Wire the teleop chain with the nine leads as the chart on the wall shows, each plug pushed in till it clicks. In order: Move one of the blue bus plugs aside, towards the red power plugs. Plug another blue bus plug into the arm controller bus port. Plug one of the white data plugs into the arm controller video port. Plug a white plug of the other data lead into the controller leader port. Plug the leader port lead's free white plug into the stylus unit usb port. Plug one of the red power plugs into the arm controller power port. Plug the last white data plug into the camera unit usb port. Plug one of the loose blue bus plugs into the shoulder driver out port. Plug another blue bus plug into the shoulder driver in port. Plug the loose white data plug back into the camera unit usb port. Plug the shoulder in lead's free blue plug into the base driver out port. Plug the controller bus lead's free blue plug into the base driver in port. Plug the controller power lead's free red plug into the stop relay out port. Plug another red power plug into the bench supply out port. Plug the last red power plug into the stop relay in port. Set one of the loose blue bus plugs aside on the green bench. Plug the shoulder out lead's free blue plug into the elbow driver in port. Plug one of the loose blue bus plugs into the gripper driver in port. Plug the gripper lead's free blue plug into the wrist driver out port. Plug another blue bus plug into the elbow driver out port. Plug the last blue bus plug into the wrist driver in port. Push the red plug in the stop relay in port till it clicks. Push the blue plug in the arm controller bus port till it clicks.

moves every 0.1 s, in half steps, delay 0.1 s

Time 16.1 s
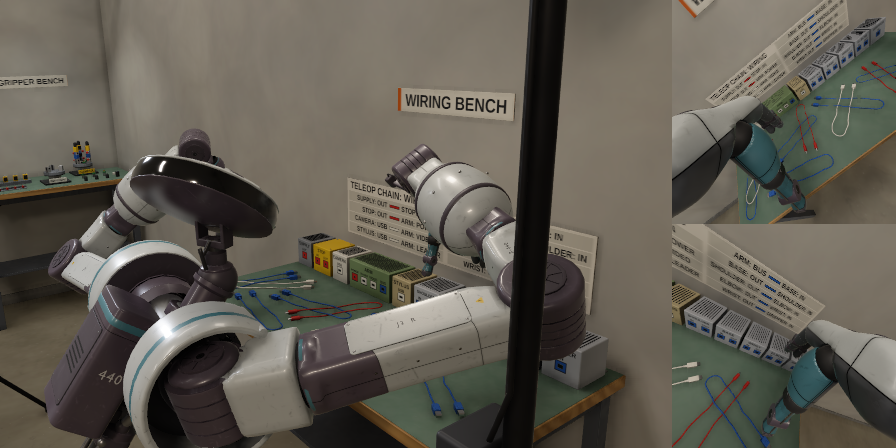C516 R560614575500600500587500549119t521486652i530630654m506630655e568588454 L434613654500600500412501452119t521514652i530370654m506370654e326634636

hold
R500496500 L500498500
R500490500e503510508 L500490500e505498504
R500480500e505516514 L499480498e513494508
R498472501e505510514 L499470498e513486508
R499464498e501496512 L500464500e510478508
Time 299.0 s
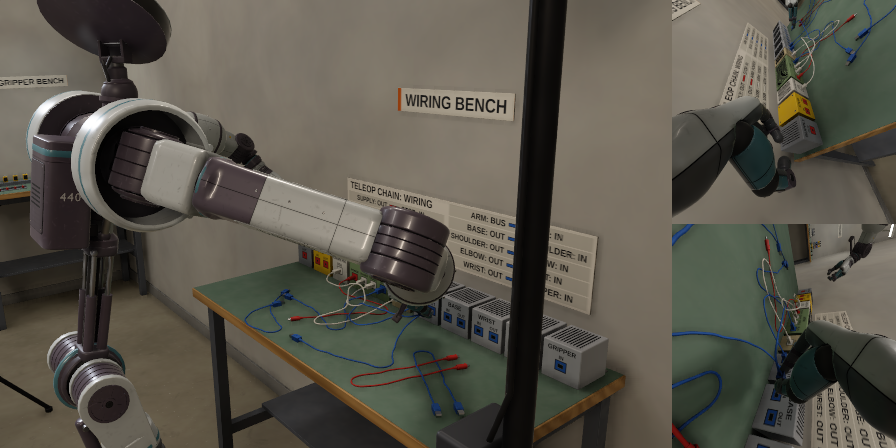C516 R552664624558571541445496583001t522543653i524575655m509556579e523575481 L444634795524592531420500560015t524466633i526417635m509446593e335544727

R536498493497498499500
R533502492497496499500t500507498i501491498
R532502498498496501500t500505498i501493498
R532502500498496501500t500506498i501491497
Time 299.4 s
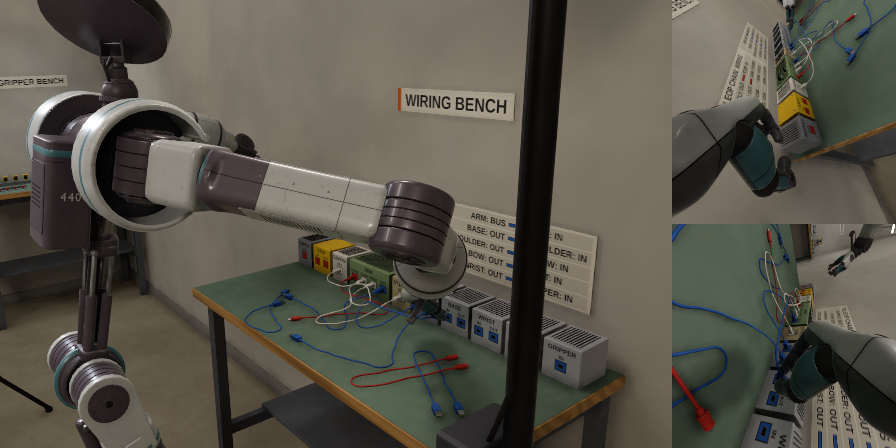C516 R560664622557571542444497583002t522543653i524575655m509556579e526566483 L444634795524592531420500560015t524466633i526417635m509446593e335544727

R531500503499494498500t500508498i501490497
R530500501499494498500t501509498i502489497
R518502502t501511497i502488496
Rt500512496i502486495
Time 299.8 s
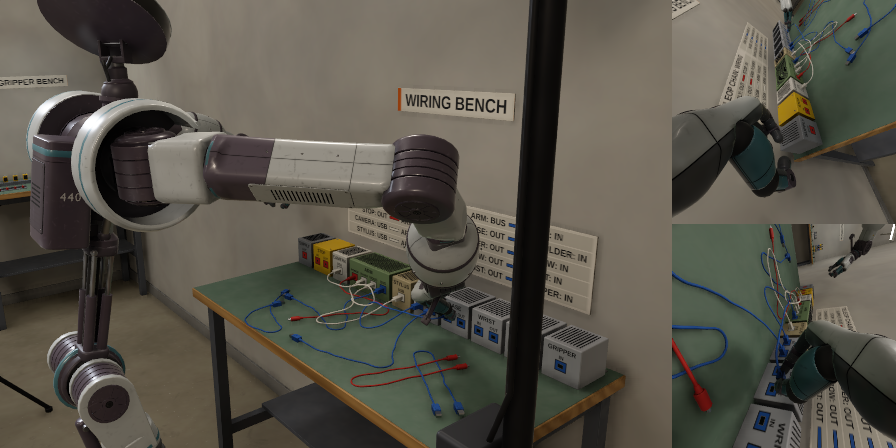C516 R565664622556570544441497580001t522543653i524575655m509556578e531551495 L444634795524592531420500560015t524466633i526417635m509446593e335544727

R499502498t500510497i502488496
Rt500505499i501492498
R500500500t500504499i501494498
R498514501498500501500m500500501
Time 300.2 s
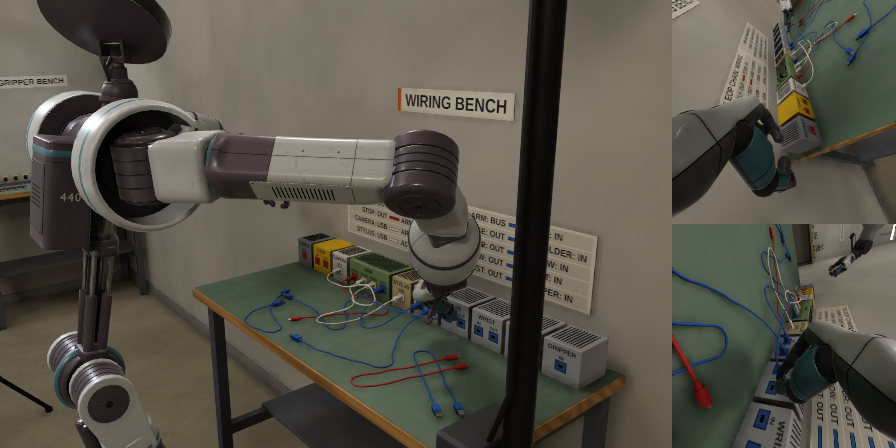C516 R566664622556571543441497581002t522543653i524575655m509556578e531549496 L444634795524592531420500560015t524466633i526417635m509446593e335544727

R498528504
R499536506498500504500
R503532505
R507522507
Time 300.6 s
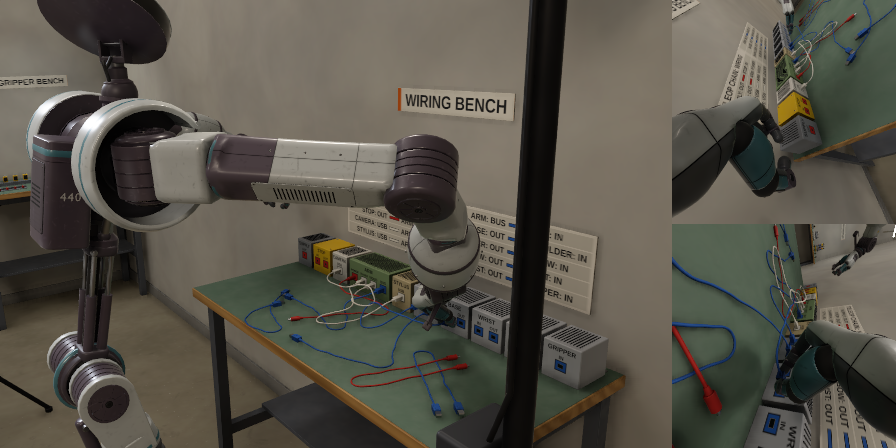C516 R565670623555572543441497581002t522543653i524575654m509556579e532552499 L444634795524592531420500560015t524466633i526417635m509446593e335544727

R508516504
R505508504
hold
hold
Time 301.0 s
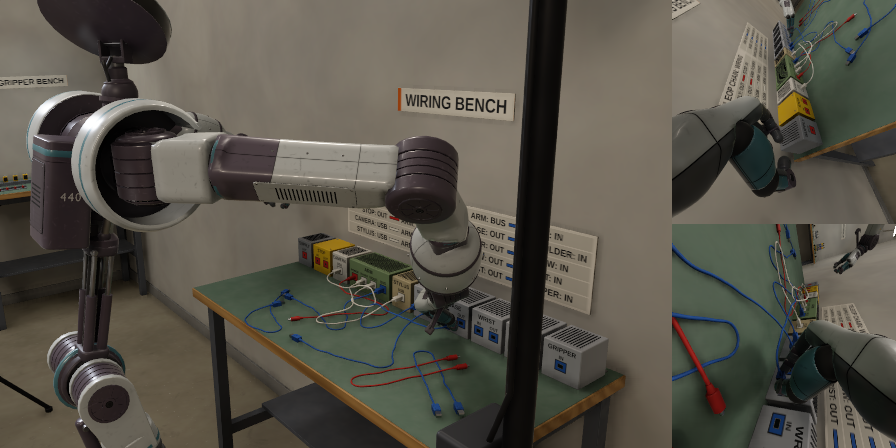C516 R567672624555572543441497581002t522543653i524575654m509556579e532553503 L444634795524592531420500560015t524466633i526417635m509446593e335544727

hold
hold
hold
R501502502501498497500
R504504502504496492500
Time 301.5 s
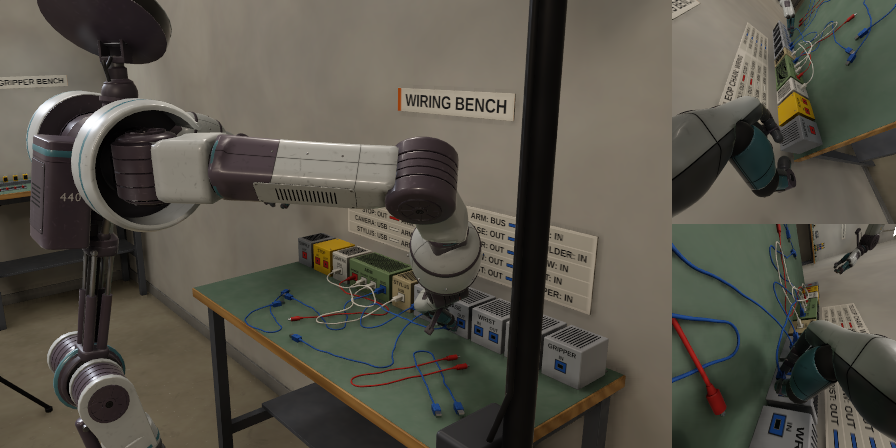C516 R567672624555572543441497581002t522543653i524575654m509556579e532553502 L444634795524592531420500560015t524466633i526417635m509446593e335544727

R507504503505496489500
R508502502i501493498
R508498504t499504499
R506498506
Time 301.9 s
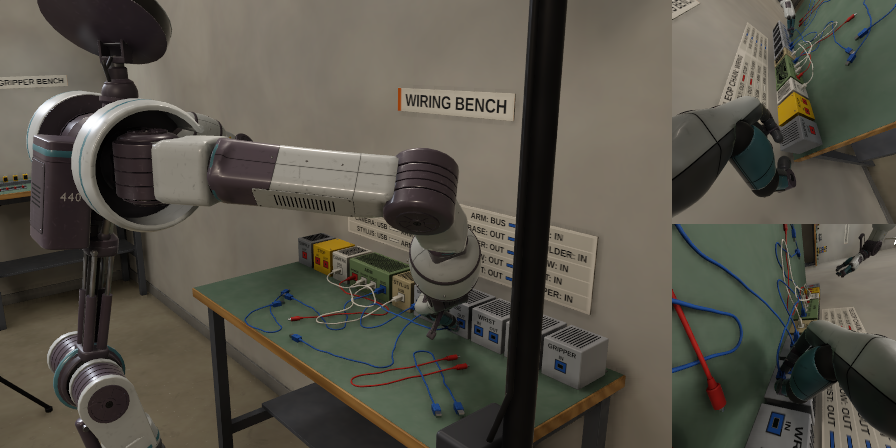C516 R568673625557568545439499579002t522543653i524575654m509556579e532557500 L444634795524592531420500560015t524466633i526417635m509446593e335544727

R506502506
R508500504
R507500503
R505500504
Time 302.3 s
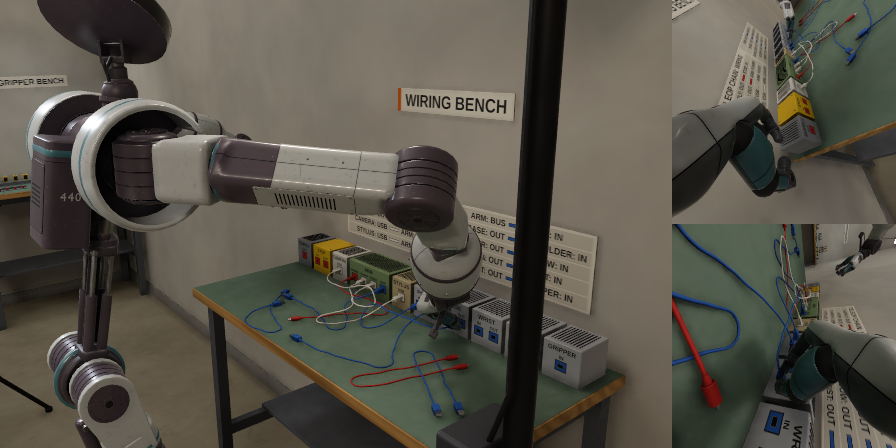C516 R569673626557568545439498579002t522543653i524575654m509556579e532557502 L444634795524592531420500560015t524466633i526417635m509446593e335544727

hold
hold
R503500501
hold
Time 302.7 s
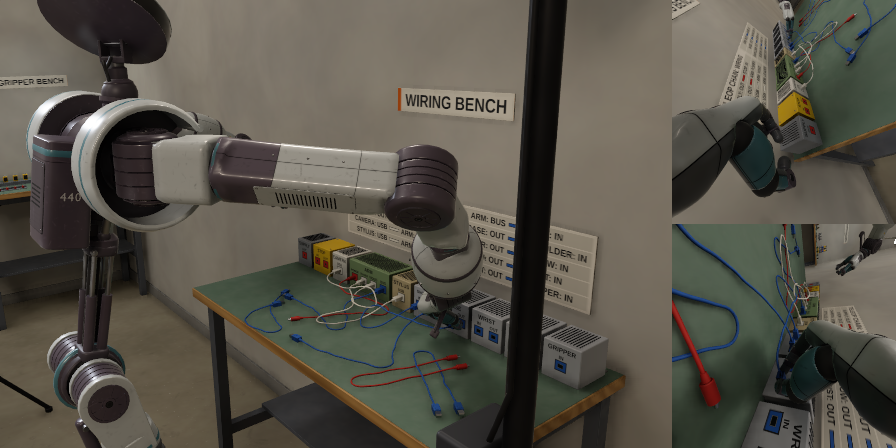C516 R570673626557568545439499579002t522543653i524575654m509556579e532556503 L444634795524592531420500560015t524466633i526417635m509446593e335544727

hold
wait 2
Rt500507498i501491498
R501500502t500511497i502487497
R505500504i502487496
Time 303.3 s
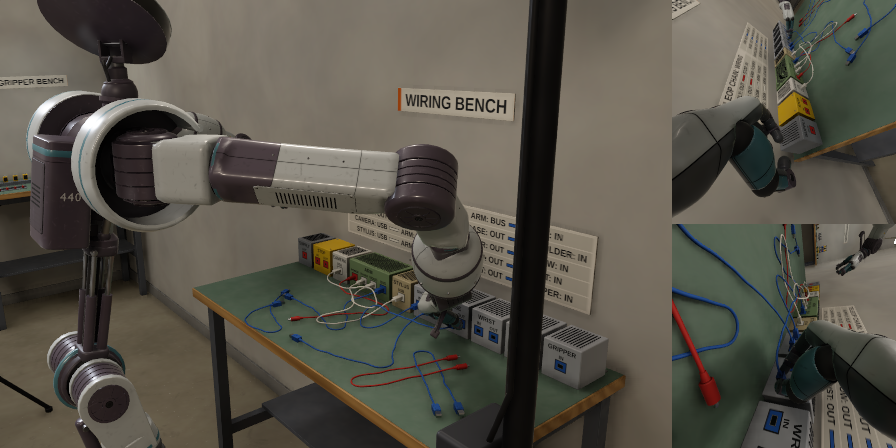C516 R570673627557568545439499579002t522543653i524575654m509556579e532556503 L444634795524592531420500560015t524466633i526417635m509446593e335544727

R508500504t500512497
R508500504t501514496i503485495m500500499
R509502506t501517494i503482494
R509502506t501520493i504479492
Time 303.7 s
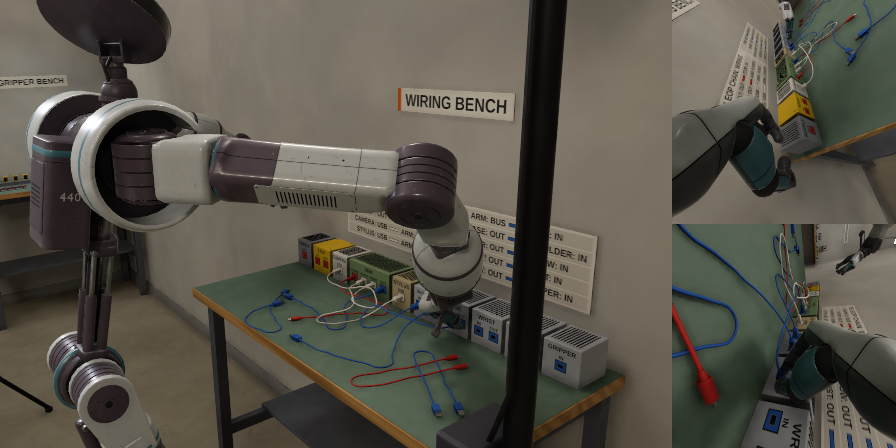C516 R570673627557568545439499579001t522543653i524574655m509556579e533556504 L444634795524592531420500560015t524466633i526417635m509446593e335544727

R510502508t501522492i504477491e501508504
R510502508t501524491i504474489
R512502507t500525490i503473489
R513502508
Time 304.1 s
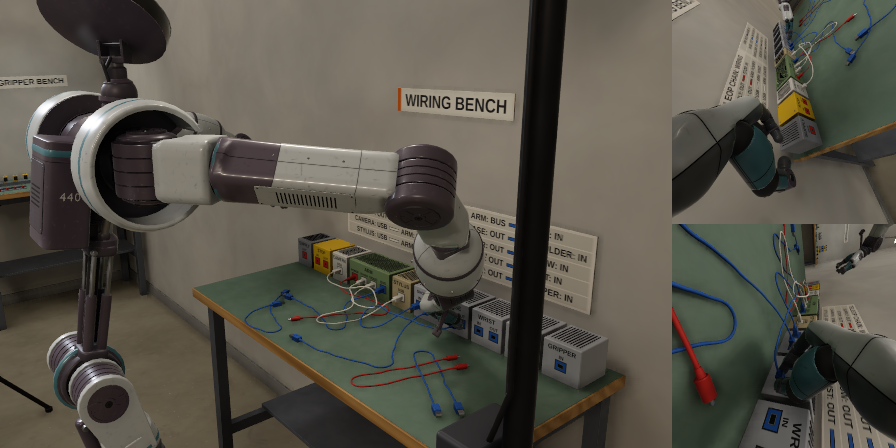C516 R571673628557569545439498579000t524544653i525574655m509556578e533557505 L444634795524592531420500560015t524466633i526417635m509446593e335544727

R513502508
R514502510
R517502510
R517502510
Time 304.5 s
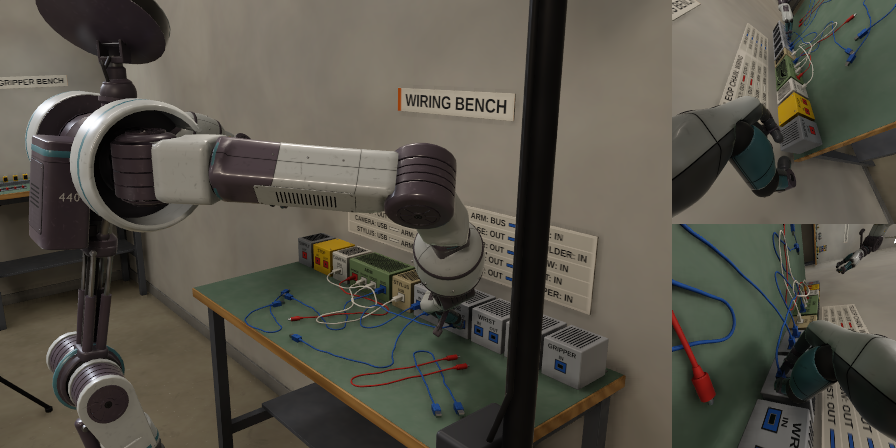C516 R572673628557569545439499579000t524544652i524574655m509556578e533556506 L443634795524592531420500560015t524466633i526417635m509446593e335544727

hold
hold
hold
R507502503
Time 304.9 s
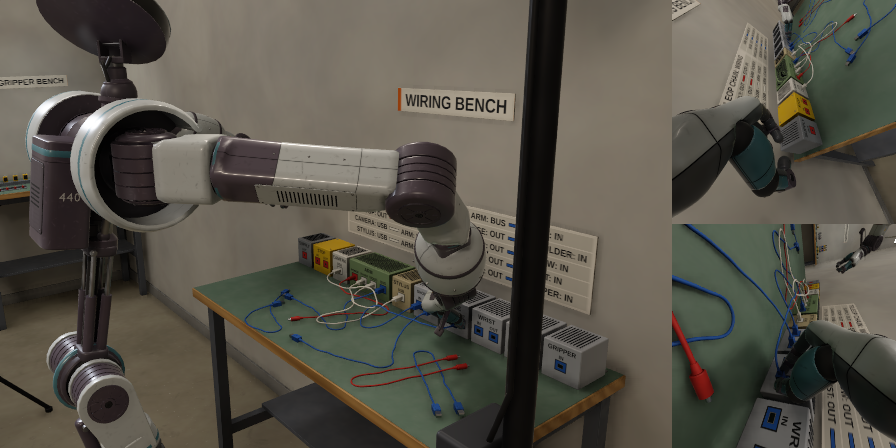C516 R572673629557569545439498579000t524544653i524574655m509556578e533556507 L444634795524592531420500560015t524466633i526417635m509446593e335544727

R503502501
R499502498t501526490
R496502498
hold
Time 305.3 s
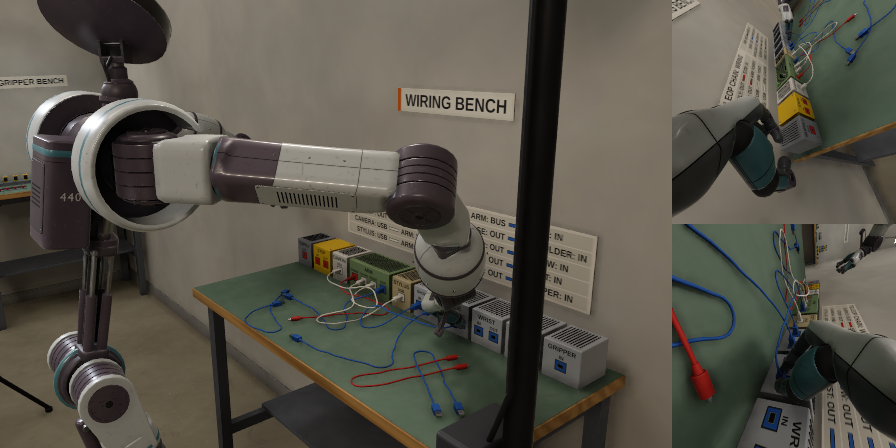C516 R572673628557568545439499579000t523544653i524574655m509556578e533556506 L444634795524592531420500560015t524466633i526417635m509446593e335544727

Rt502520493i504479492
hold
Rt503523491i504476490
Rt502519494i502480493
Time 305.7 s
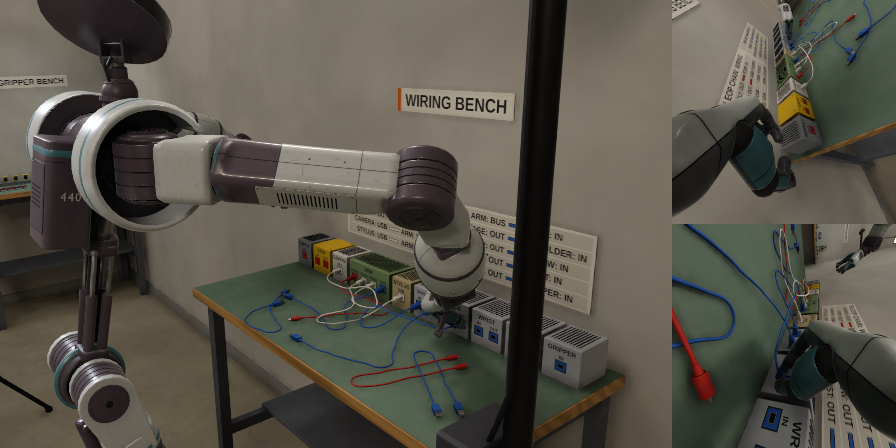C516 R572673628557568545439498579001t523544653i525574655m509556578e533557505 L444634795524592531420500560015t524466633i526417635m509446593e335544727

Rt500506498i500493498
Rt500499500i500501500
hold
Ri501501500
Rt501500500
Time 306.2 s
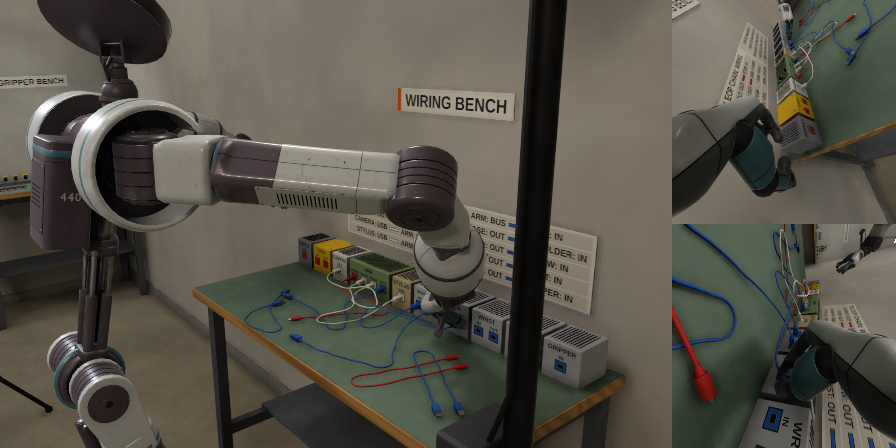C516 R572673628557568545439498579003t522542653i525576655m509556578e533557505 L444634795524592531420500560015t524466633i526417635m509446593e335544727

Rt501497500i500502500
Rt500492500i499507500m500499504
Rt499492500i498507499m500498508
R500498500i498504499m500498509
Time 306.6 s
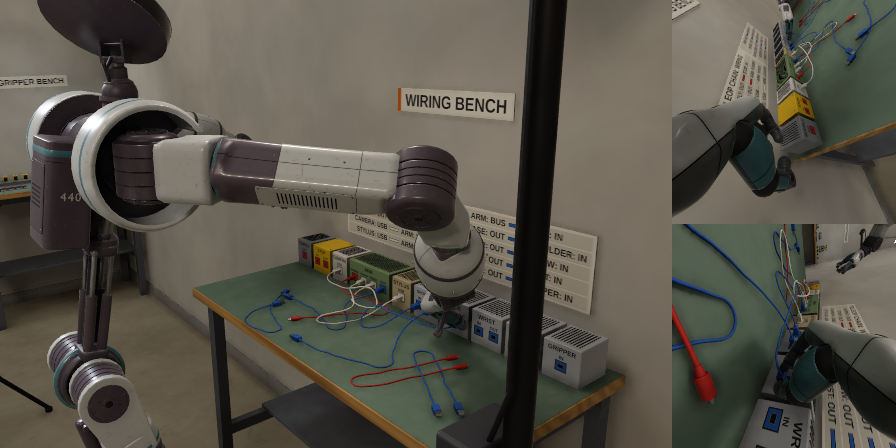C516 R572673628557568545439499579010t523537653i524581655m509555581e533557505 L444634795524592531420500560015t524466633i526417635m509446593e335544727

Ri499500500m500500509
Rm500500503
R499498498m500500503
R486486490m500500503
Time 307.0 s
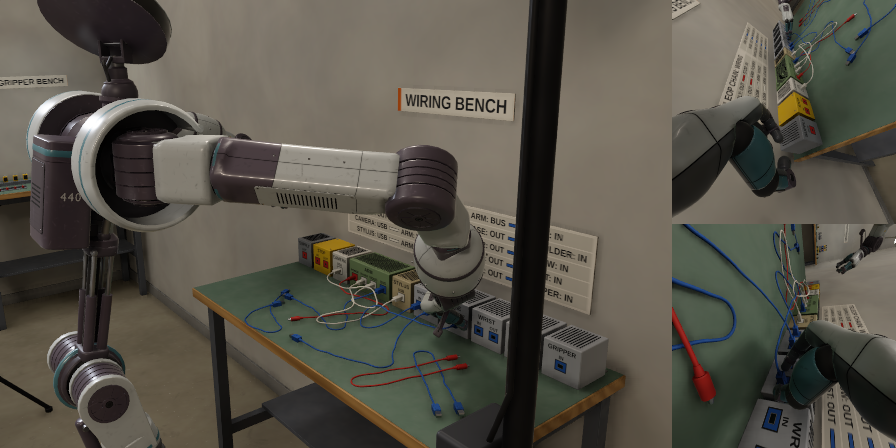C516 R572673628557568545439499579014t522534653i523583655m509554590e533557505 L444634795524592531420500560015t524466633i526417635m509446593e335544727

R473472482
R455462477501498502500
R444460485501492502500
R427468511498478501500
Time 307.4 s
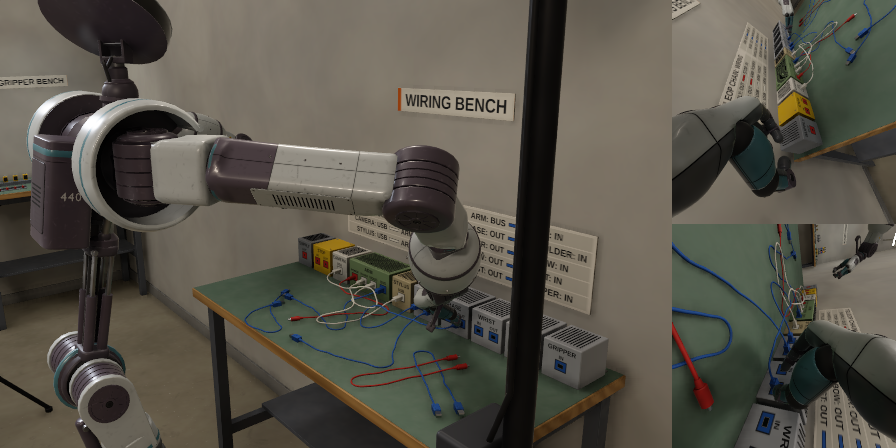C516 R565667624557568546438498579014t522534653i523582655m509554593e531556497 L444634795524592531420500560015t524466633i526417635m509446593e335544727

R415478543498466501500e514436560
R405482569498454501500e516444588
R395490581497448502500e515460601
R391488586497444502500e511472606
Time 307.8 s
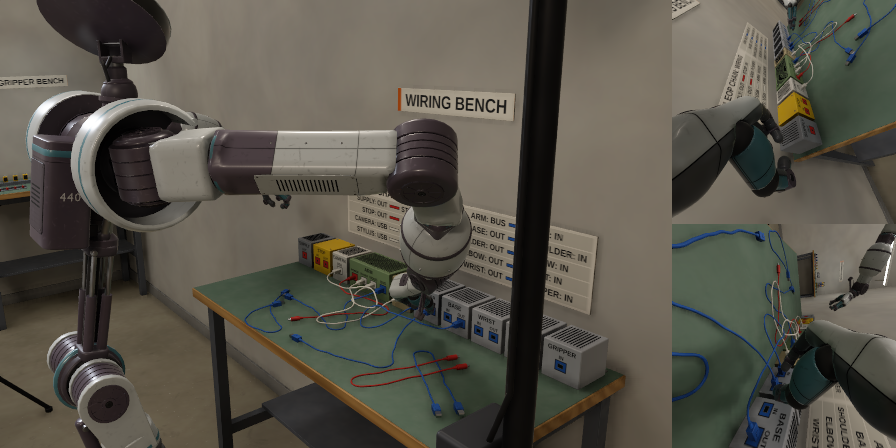C516 R547662633544568559421499561014t522534653i523582655m509554593e533546504 L444635795524592531420500560015t524466633i526417635m509446593e335544727

R389492585498442504500e509488605
R390492587498442501500e504504601
R391496588498444501500e501518601
R390496591498444501500e495530600
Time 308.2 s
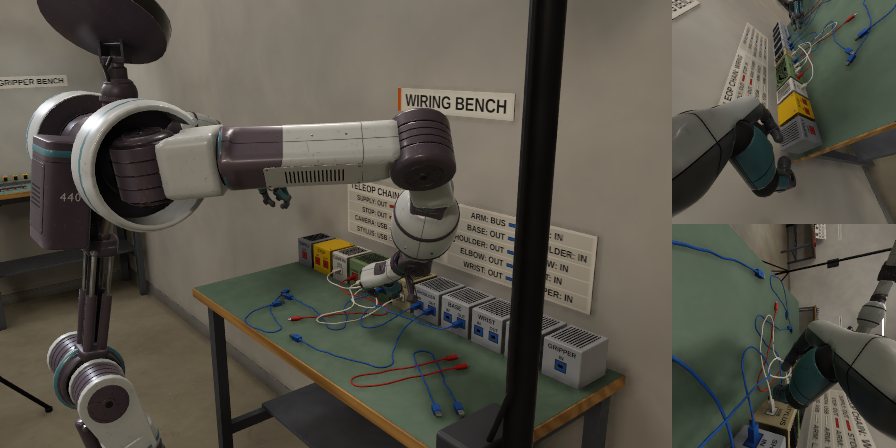C516 R523660651518569570403499526014t522534653i523582655m509554593e534543524 L444634795524592531420500560015t524466633i526417635m509446593e335544727

R392500590497444502500e491532612
R392502590498444501500e484536619
R392504590498444501500e474530633
R390506591497444499500
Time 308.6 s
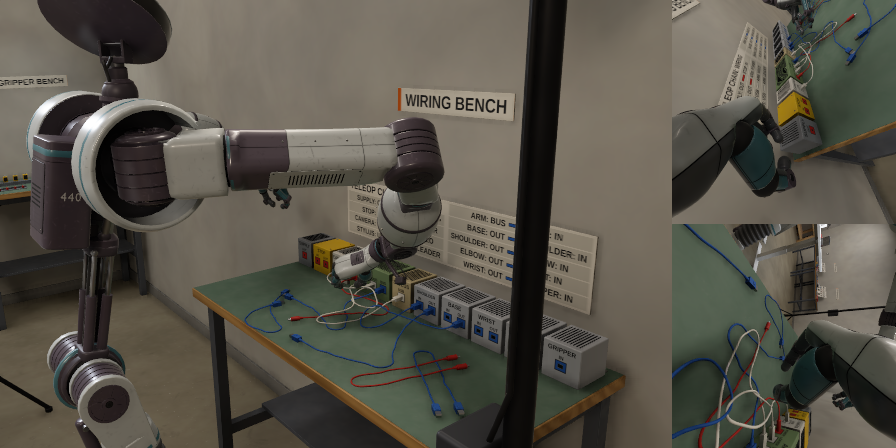C516 R499661669489570571401498486014t522534653i523582655m509554593e532549546 L444635795524592531420500560015t524466633i526417635m509446593e335544727

R393504595499444498500
R390510594499446498500
R394510589497448499500e433562630
R405508581497454499500e433570608
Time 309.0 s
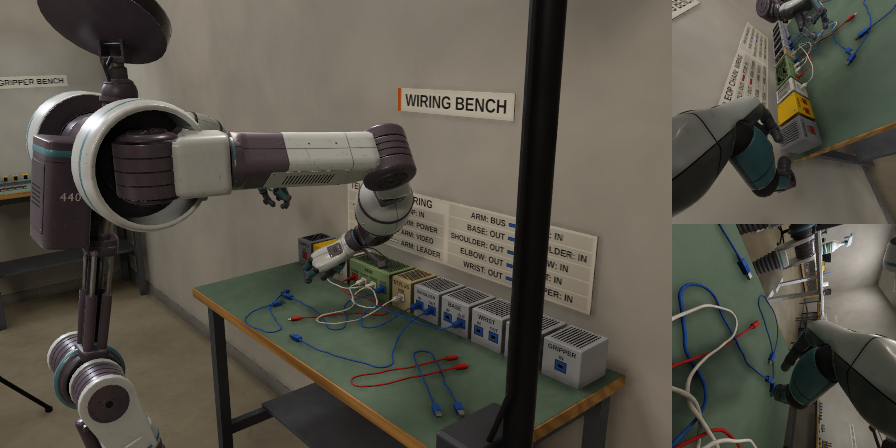C516 R476662686463570561414498449014t522534653i523582655m509554593e522555576 L444634795524592531420500560015t524466633i526417635m509446593e335544727

R424508566500462500500e434554595
R445504547502474499500
R464500532502484499500
R480504513499492498500
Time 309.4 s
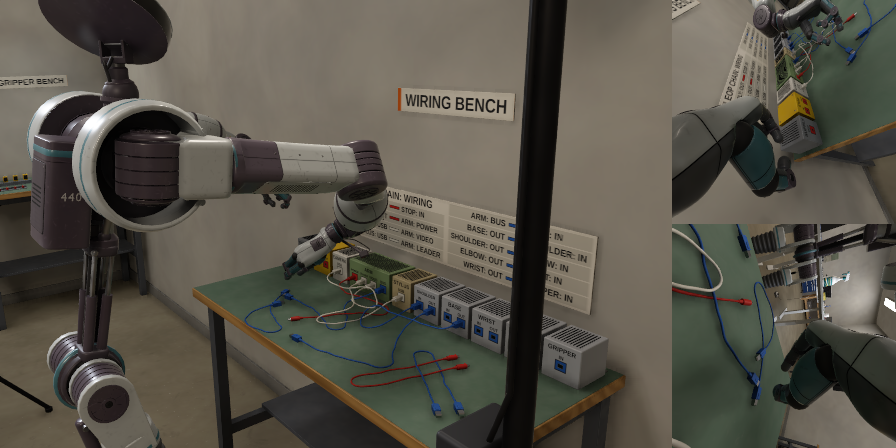C516 R461663698449571549429498429014t522534653i523582655m509554593e509566596 L444634795524592531420500560015t524466633i526417635m509446593e335544727

hold
R503500501500500500500
hold
hold
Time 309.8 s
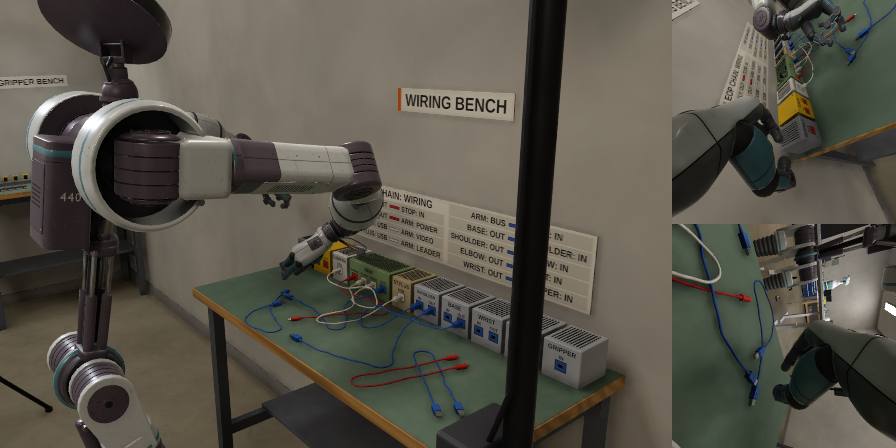C516 R459663699448571548431498428014t522534653i523582655m509554593e506567599 L444634795524592531420500560015t524466633i526417635m509446593e335544727

R497520502502498499500e493524500
R495538503502496499500e485546503
R494552502500494500500e480554509
R498548501500496500500
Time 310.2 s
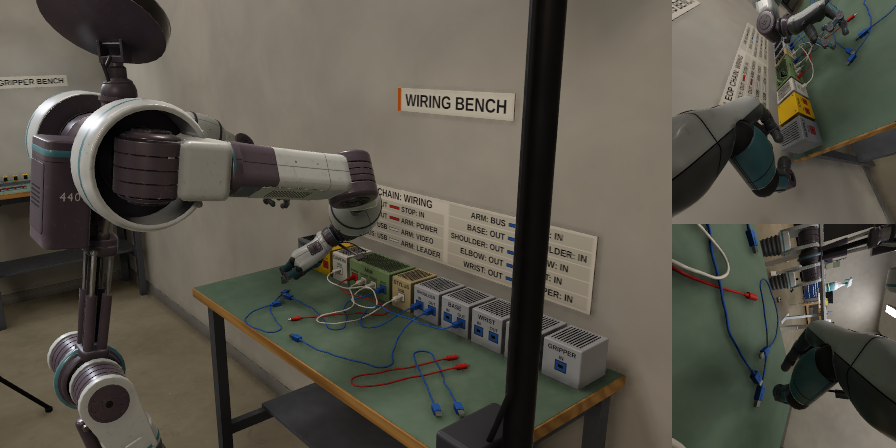C516 R458668699447571547433498426014t522534653i523582655m509554593e504571599 L444634795524592531420500560015t524466633i526417635m509446593e335544727

R498542501
R498532501
hold
R500506500
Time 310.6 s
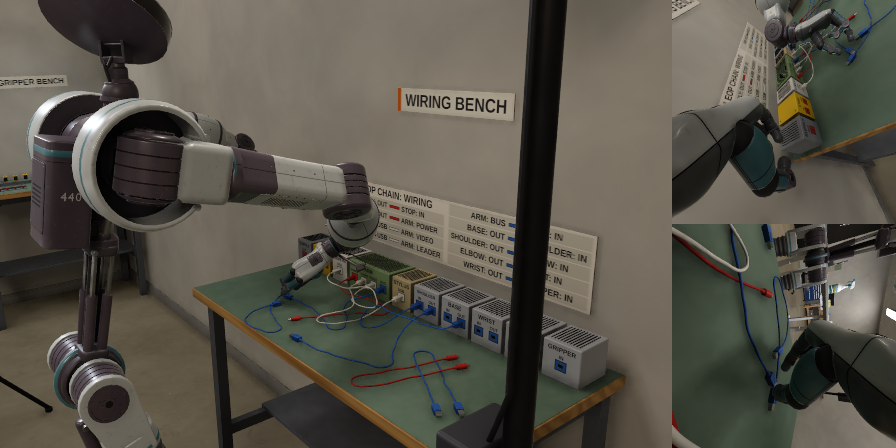C516 R458676700446570546434498425014t522534653i523582655m509554593e501579601 L444634795524592531420500560015t524466633i526417635m509446593e335544727

hold
hold
R500502500t500501500i500498500
R500506500500504500500
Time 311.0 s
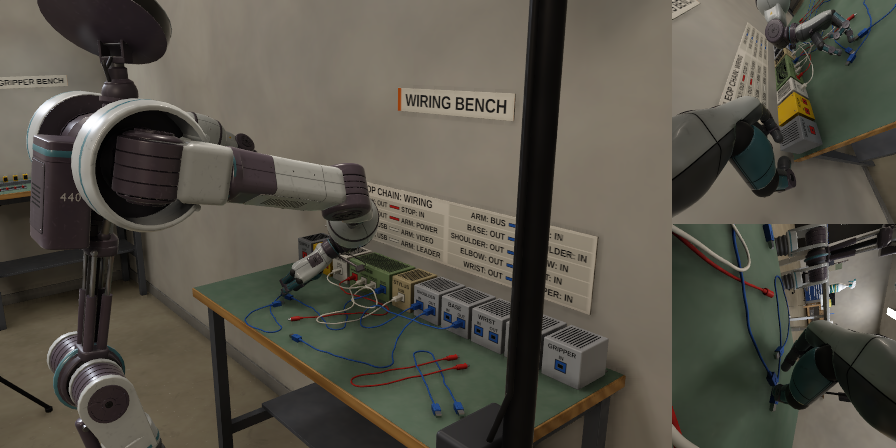C516 R458676700446570546433498425014t522534653i523582655m509554593e501579601 L444634795524592531420500560015t524466633i526417635m509446593e335544727

R499512498500510500500t500504499i501495499m500500499
R499518498500510500500t500502500i500499500m500501500
R500516500500508500500i500497500
R498516501t499498501i499501501
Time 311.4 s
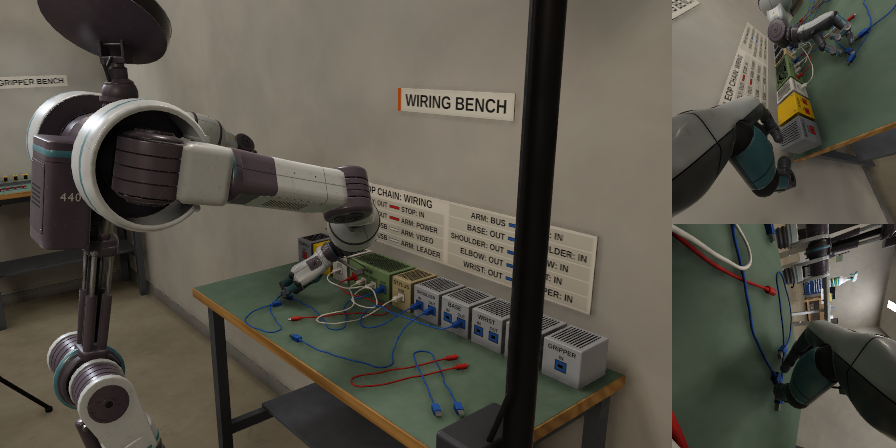C516 R458679700449571549430498429010t522536653i524579655m509554592e502580600 L444634795524592531420500560015t524466633i526417635m509446593e335544727

R500514500t499500500i500499500
R500510500i500502500
R500506500t500501500
R500504500
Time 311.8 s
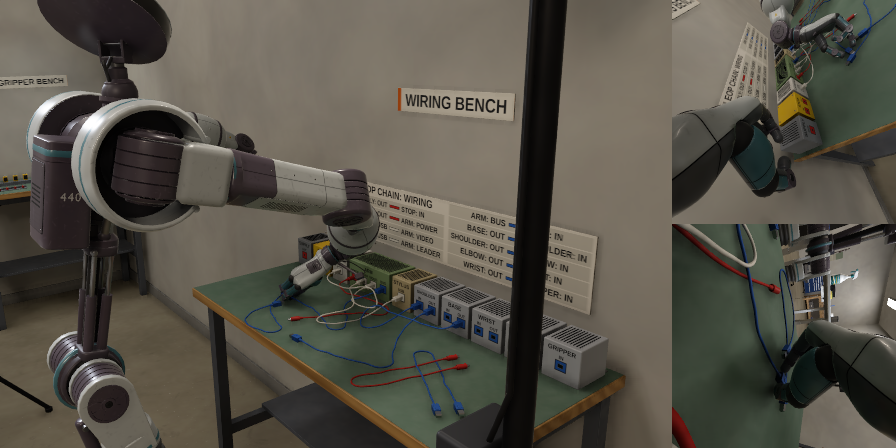C516 R458681700449571550429498430011t521536653i523580655m509555593e501582599 L444634795524592531420500560015t524466633i526417635m509446593e335544727

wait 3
R500502500i500502500
hold
Rt500501500i500499500
Rt500505500i500497500
R503500501
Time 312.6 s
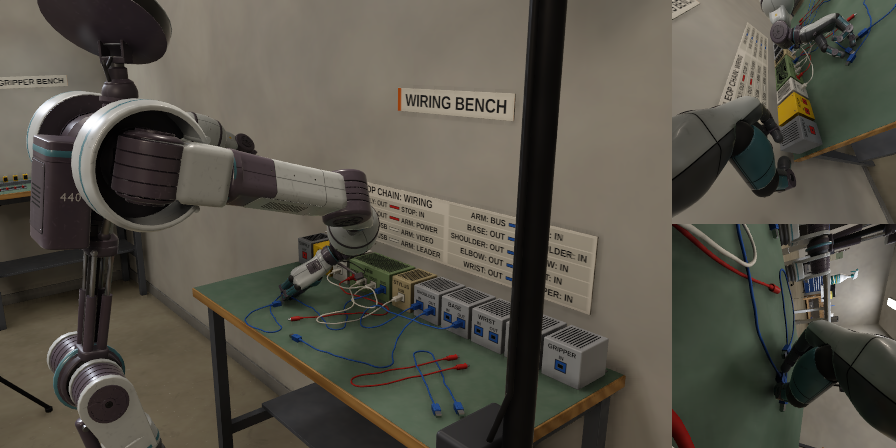C516 R458681700449570550429498430010t521537653i523579655m509555593e501582599 L444634795524592531420500560015t524466633i526417635m509446593e335544727

Rt500504500i500496500
R501500502t500504500i501495500
Rt500504500
Rt500504500i501495500
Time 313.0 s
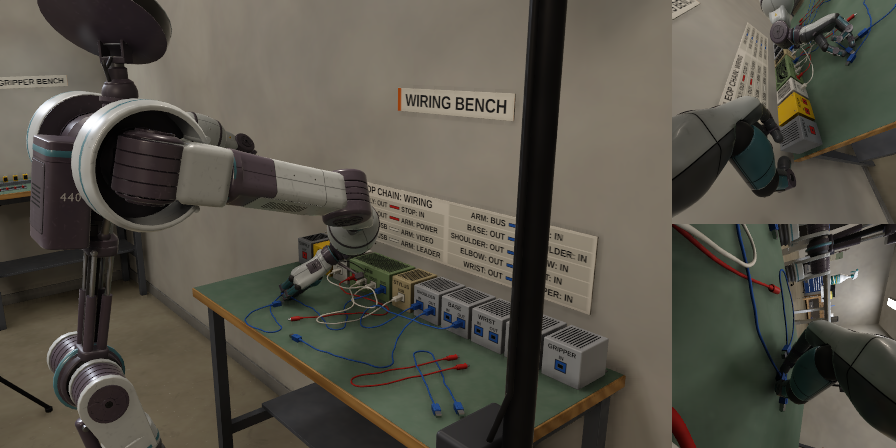C516 R458681700449571550429498430003t521542653i524576655m509555593e501582599 L444634795524592531420500560015t524466633i526417635m509446593e335544727

Rt501503499i501495499
R500500500t501508497i502490497m500499496
R500496500t501513496i502485495
R501490502t501513496i502487495m500500496
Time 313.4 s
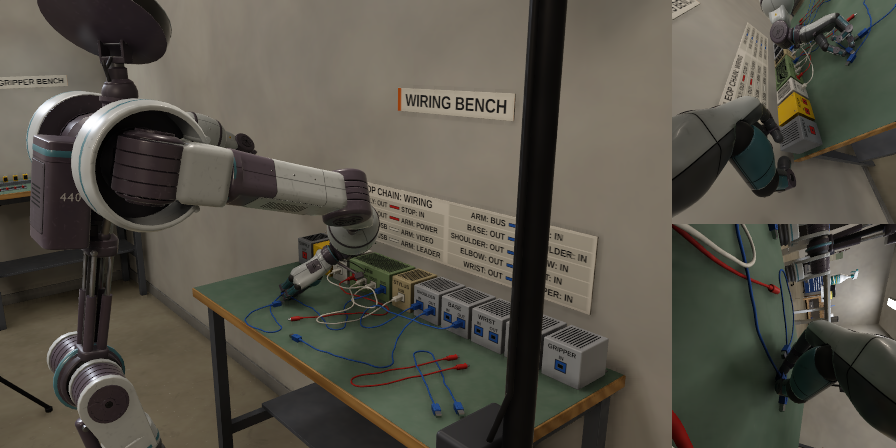C516 R458681700449571550429498430001t522543653i524575655m509554591e501582599 L444634795524592531420500560015t524466633i526417635m509446593e335544727

R501482502t501510497i501490497m500500496
R500476500t501506499i501494499m500500496
R499474498m500500496
R499474498m500500496
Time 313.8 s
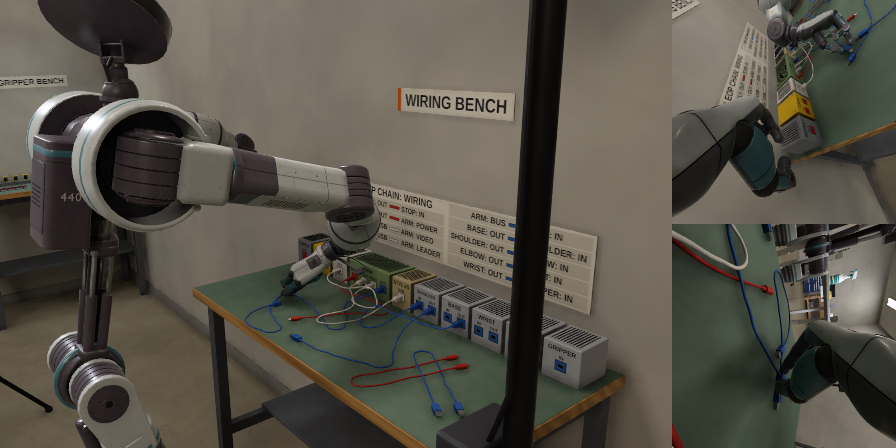C516 R458677700450571550429498430001t521543653i524575655m509554585e503580599 L444634795524592531420500560015t524466633i526417635m509446593e335544727

R500478500m500500496
R501484502
R500492500m500501498
hold
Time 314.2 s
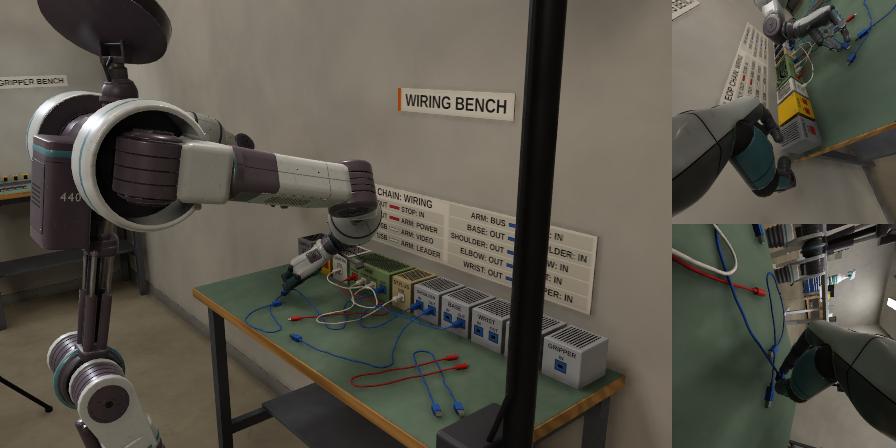C516 R458673700450571550429498430001t521543653i524575655m509554581e504577598 L444634795524592531420500560015t524466633i526417635m509446593e335544727

hold
hold
R512486489500504500500
R526474478500512500500
R538464467500528500500t502507498i501493498m500500499
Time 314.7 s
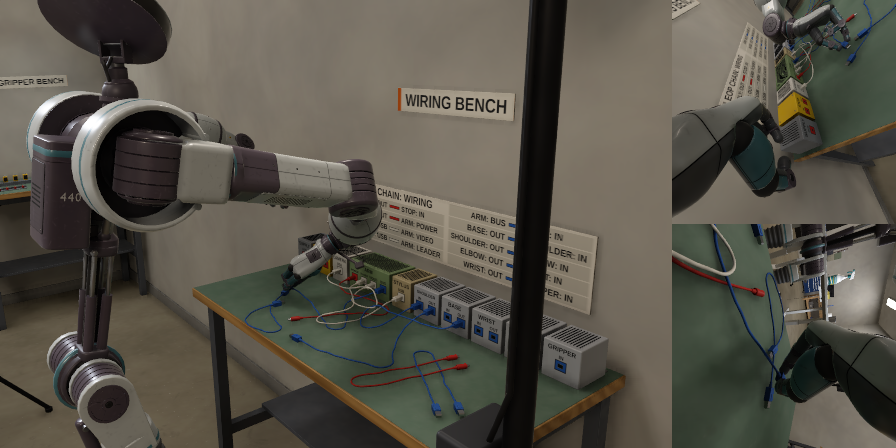C516 R458672699450571550428498430002t521543653i524575655m509555580e506576597 L444634795524592531420500560015t524466633i526417635m509446593e335544727

R540464459500544500500t502509497i501491497e572454403
R541464453501558502500t502507498i501493498e576450384
R542464452501564502500t501509497i501492497m500500499e568452376
R546468447501566502500t502510497i502490497
